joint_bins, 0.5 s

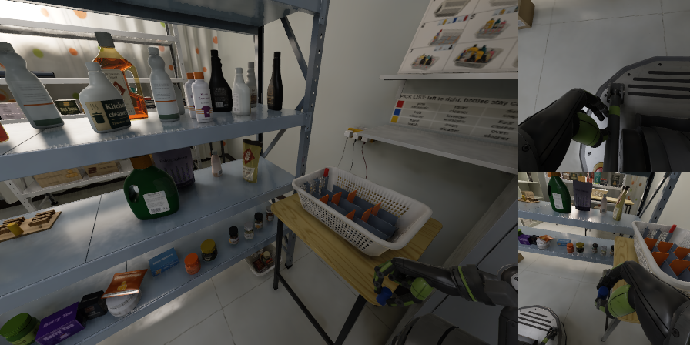R joints -25 18 87 127 95 -113 -7, 148 -421 828, 11 49 -86, 99 -10 8, 13, tips 15 33 124, 24 60 125, 6 62 125, -10 43 56, -22 42 51. L joints -35 8 -7 72 17 -25 35, 61 180 319, -30 -48 -82, -74 -43 52, 17, tips 15 -30 124, 23 -62 125, 6 -63 125, -10 -41 66, -21 -39 60. Torso joints 289. Base. Head -29 29. Camera 96 -45 1285, 77 -42 -48, -48 -88 0

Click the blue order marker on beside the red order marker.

129 176 82 118 113 172 169 1 129 132 126 128 127 128 128 126 127 128 128 128 128 128 128 128 128 128 128 128 128 128 46 128 128 128 128 128 128 128 128 128 128 128 128 128 128 128 128 128 128 128 128 128
